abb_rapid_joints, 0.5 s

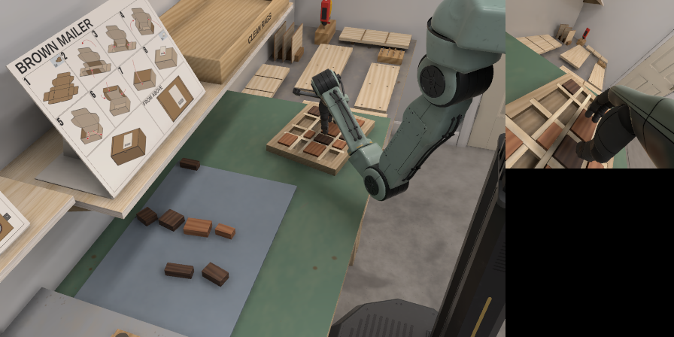R joints 41 13 109 -30 -98 44, 418 -413 70, -1 -1 -100, -10 -100 1, 52, tips 20 21 149, 31 93 150, 8 93 150, -13 48 80. Torso joints 621. Base. Camera 122 996 1050, 30 -71 -64, -93 -36 -3
MoveAbsJ [40.7,13.5,108.9,-30.4,-97.8,43.7], vmax, fine, tool0;
g_MoveTo 52.2;
Set_thumb [19.9,21.3,148.9];
Set_index [30.7,92.6,149.9];
Set_middle [8.2,92.6,149.8];
Set_ring [-13.5,48.3,80.1];
Set_torso [620.8];
Set_base [0.0,0.0,0.0];

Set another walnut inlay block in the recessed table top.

MoveAbsJ [35.3,5.2,120.1,-23.5,-95.3,31.7], vmax, fine, tool0;
g_MoveTo 36.4;
Set_thumb [20.3,33.2,147.4];
Set_index [30.1,84.9,149.5];
Set_middle [8.1,85.0,148.9];
Set_ring [-13.5,48.3,77.5];
